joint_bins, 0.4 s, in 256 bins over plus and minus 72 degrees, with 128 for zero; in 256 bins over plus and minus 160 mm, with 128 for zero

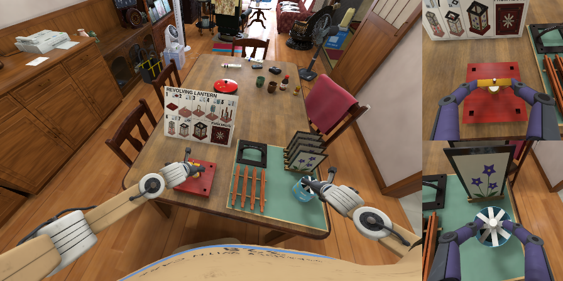R joints -27 43 -11 107 10 -51 151, 308 -489 854, 53 -33 -78, -53 -85 0, 34, tips 0 -25 146, 0 26 146. L joints 32 5 -66 69 -6 -49 143, 474 9 856, 57 -26 -78, -39 -92 2, 50, tips 0 36 145, 0 -30 146. Torso joints 642. Base. Head -9 51. Camera 89 -14 1506, 62 -10 -78, -16 -99 0

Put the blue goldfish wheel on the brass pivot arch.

129 128 128 126 128 129 128 38 128 133 128 128 123 128 128 128 128 128 128 128 128 71 128 128 128 128 128 128 128 128 128 128 128 128
